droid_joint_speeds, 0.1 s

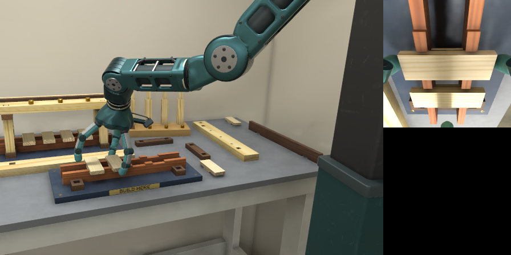R joints -56 31 53 -31 -67 -92, 400 420 61, -4 26 -97, -94 33 12, 115, tips 0 -66 152, 58 33 152, -57 33 153. Torso joints 811. Base. Camera -519 445 425, 92 -26 -28, -26 -97 5

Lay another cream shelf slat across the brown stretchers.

[0.00, -0.08, 0.45, 0.08, -0.32, -0.20, 0.22, 0.000, 0.000, 0.000, 0.000, 0.000, 0.000, 0.000, 0.000, 0.000, 0.000, 0.000, 0.000, 0.00]
